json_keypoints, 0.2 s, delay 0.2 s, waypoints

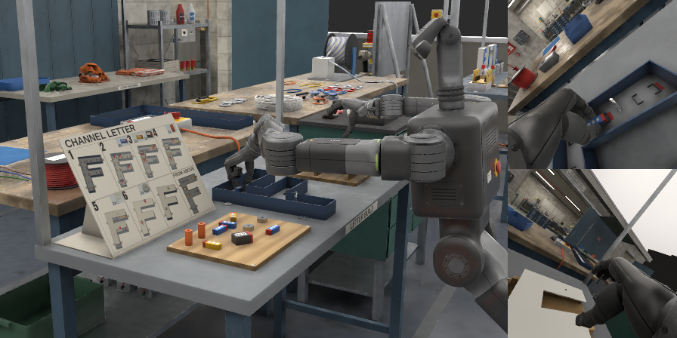R 490 -395 159, 60 -22 -77, 72 -26 64, 86, tips 15 -4 124, 21 98 125, 4 97 125, -12 98 122, -28 98 106. L 650 -7 12, 1 -2 -100, -100 0 -1, 2, tips 16 -35 124, 16 -59 125, 7 -45 63, -10 -43 56, -22 -42 51. Base. Camera -293 1635 566, 46 -85 -25, -88 -48 1
{"right": {"points": [417.4, -369.0, 251.5, 451.4, -381.4, 125.3, 528.0, -409.2, 193.4], "thumb": [15.0, -3.8, 124.2], "index": [21.0, 97.6, 125.3], "middle": [4.1, 97.2, 125.3], "ring": [-12.4, 98.0, 121.6], "little": [-28.2, 98.0, 105.6]}, "left": {"points": [649.1, -4.7, 131.6, 639.0, -7.0, 11.6, 661.1, -7.0, 11.8], "thumb": [15.6, -34.8, 124.1], "index": [15.9, -59.0, 125.3], "middle": [6.7, -44.6, 62.6], "ring": [-9.9, -42.6, 55.8], "little": [-22.4, -41.7, 50.6]}, "base": [0.0, 0.0, 0.000]}

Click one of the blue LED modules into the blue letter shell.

{"right": {"points": [417.5, -369.4, 250.4, 451.2, -382.1, 124.3, 527.8, -409.7, 192.0], "thumb": [15.2, -4.1, 123.9], "index": [20.9, 97.4, 124.9], "middle": [4.1, 97.0, 125.3], "ring": [-12.5, 98.4, 121.7], "little": [-28.2, 97.8, 105.7]}, "left": {"points": [649.2, -5.5, 136.1, 640.2, -7.8, 16.1, 660.2, -7.8, 16.2], "thumb": [17.4, -52.3, 118.2], "index": [18.5, -42.2, 119.4], "middle": [6.7, -44.6, 62.5], "ring": [-10.1, -42.9, 56.6], "little": [-22.1, -41.7, 50.6]}, "base": [-0.5, -0.2, 0.000]}
